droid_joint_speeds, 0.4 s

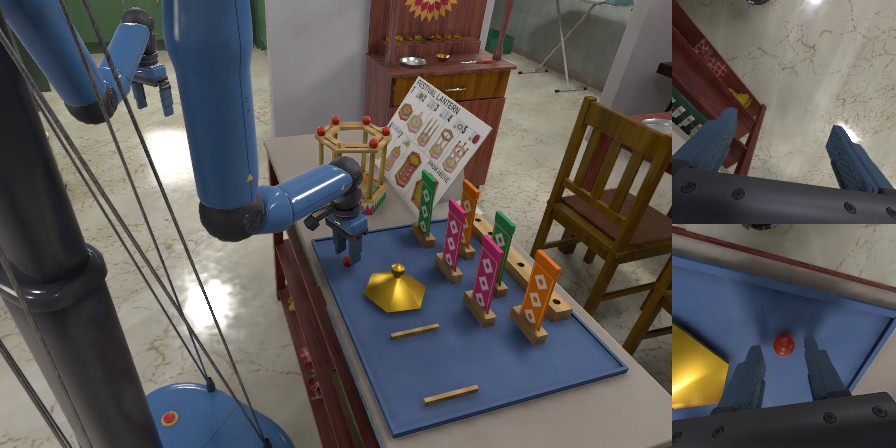R joints 6 -8 91 -1 -78 14, 399 -255 847, 10 -4 -99, 34 94 0, 42. L joints 27 17 96 0 -114 -27, 482 418 1041, 0 0 -100, 0 100 0, 94. Torso joints 842. Base. Camera -376 -631 1535, 72 38 -57, 49 -87 3

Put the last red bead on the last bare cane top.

[0.01, 0.05, -0.22, 0.00, 0.17, 0.00, 0.55, 0.00, 0.00, 0.01, 0.00, 0.00, 0.00, 0.00, 0.000, 0.000, 0.000, 0.000]
